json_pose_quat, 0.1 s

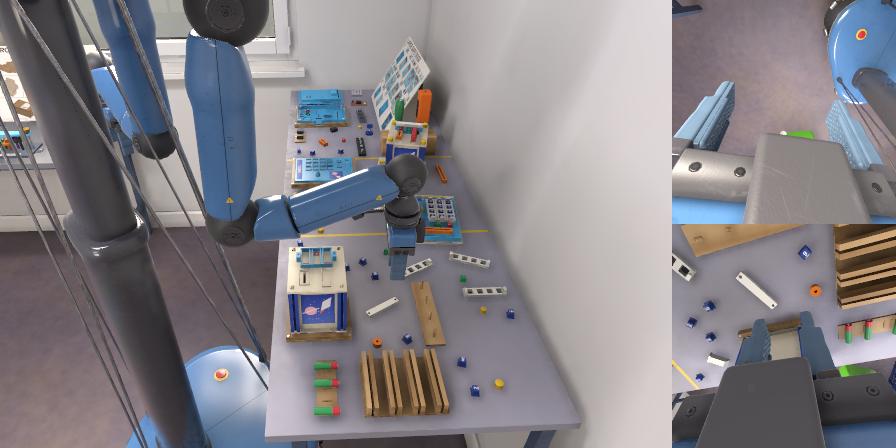R 314 -362 174, 0 1 -100, -66 -75 -1, 32. L 80 509 193, 0 0 -100, 0 -100 0, 94. Base. Camera -264 -845 846, 52 61 -60, 76 -65 0
{"right": {"position": [0.314, -0.362, 0.174], "rotation": [0.004, -0.935, 0.354, 0.000], "gripper": 0.032}, "left": {"position": [0.080, 0.509, 0.193], "rotation": [0.001, -1.000, 0.000, -0.001], "gripper": 0.094}, "base": [0.000, 0.000, 0.000]}

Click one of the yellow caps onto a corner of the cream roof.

{"right": {"position": [0.329, -0.421, 0.147], "rotation": [0.000, -0.939, 0.345, 0.000]}}
